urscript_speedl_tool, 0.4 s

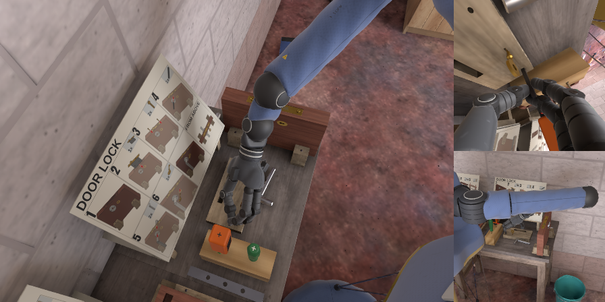R -21 889 260, -24 71 -66, 66 -38 -65, 0, tips 0 -10 175, 15 11 178, -15 4 176. Base. Camera 1769, -4 89 46, 100 5 0

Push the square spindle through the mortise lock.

speedl(in_tool([-0.048, 0.028, -0.068, 0.03, 0.05, 0.00]), a=5)
rq_move(255)
set_thumb([0.000, 0.000, 0.000])
set_index([0.000, 0.000, 0.000])
set_middle([0.000, 0.000, 0.000])
set_base([0.000, 0.000, 0.000])
